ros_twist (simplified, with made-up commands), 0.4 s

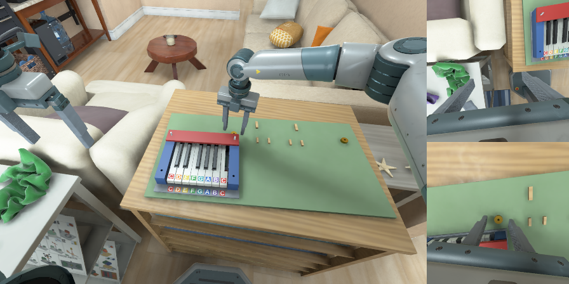R 648 -24 50, 0 0 -100, -25 -97 0, 57. L 395 400 236, 0 0 -100, 0 -100 0, 128. Base. Camera 132 9 587, 64 6 -77, 9 -100 0

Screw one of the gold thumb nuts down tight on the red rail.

right_twist: {linear: {x: 0.000, y: -0.001, z: 0.000}, angular: {x: 0.00, y: 0.00, z: 0.00}}
right_gripper: {position: 0.032}
left_twist: {linear: {x: 0.000, y: 0.000, z: 0.000}, angular: {x: 0.00, y: 0.00, z: 0.00}}
left_gripper: {position: 0.128}
cmd_vel: {linear: {x: 0.000, y: 0.000}, angular: {z: 0.000}}
